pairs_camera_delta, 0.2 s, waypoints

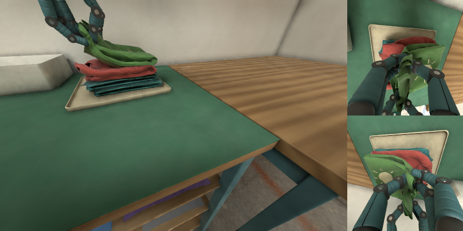R -192 -187 273, 15 62 77, -88 44 -19, 0, tips 0 0 144, 12 20 143, -12 12 150. L -240 -243 351, 17 67 72, 88 -44 20, 0, tips 0 11 144, 12 -3 146, -12 -4 145. Base. Head 0 36. Camera 152, 0 -81 -58

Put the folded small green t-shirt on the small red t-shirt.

R: position x=-4 y=+9 z=+4 rotation rx=-0.5 ry=+0.0 rz=+0.0 thumb thumb_x=+0 thumb_y=+23 thumb_z=-16 index index_x=+0 index_y=-6 index_z=-2 middle middle_x=+0 middle_y=-32 middle_z=-16 | L: position x=-5 y=+9 z=+4 rotation rx=-0.5 ry=+0.0 rz=+0.0 thumb thumb_x=+0 thumb_y=-24 thumb_z=-14 index index_x=+0 index_y=+19 index_z=-11 middle middle_x=+0 middle_y=+18 middle_z=-10 | base forward=+0 left=+0 turn_left=+0.0 | head pan=+0.1 tilt=-0.1
